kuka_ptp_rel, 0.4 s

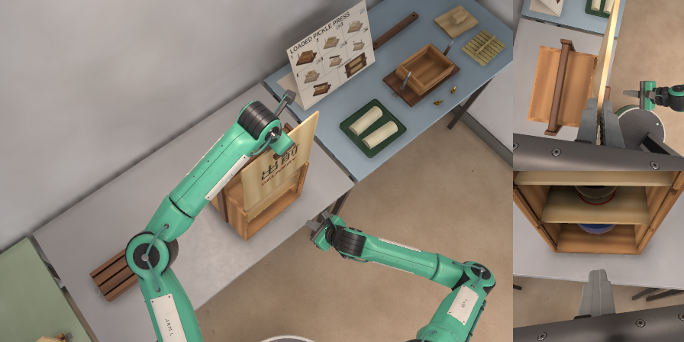R joints 41 50 -61 123 -145 59 28, 562 -145 249, 58 38 -72, 63 -77 10, 0. L joints 114 11 -81 64 -73 89 -3, 677 -44 678, 19 -33 -92, -87 -49 -1, 5. Torso joints 811. Base. Camera 146 138 1765, 39 -9 -92, -20 -98 1

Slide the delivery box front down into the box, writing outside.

R: PTP_REL {A1 -0.07, A2 0.19, A3 0.04, A4 0.01, A5 0.09, A6 -0.22, A7 -0.05}
L: PTP_REL {A1 -1.27, A2 0.20, A3 -0.27, A4 0.54, A5 -0.51, A6 -1.27, A7 -0.06}
L: GRIP(0.0)
